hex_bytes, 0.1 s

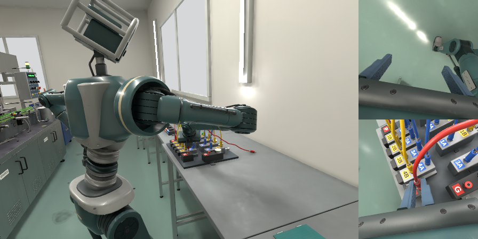R 29 380 1007, -2 75 66, 100 0 3, 12. L -528 541 1026, 1 100 -1, 73 -2 -68, 110. Base. Camera 1332, -1 22 97, 100 6 0

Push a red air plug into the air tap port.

800800800800800800FF2800800800800800800000800800800
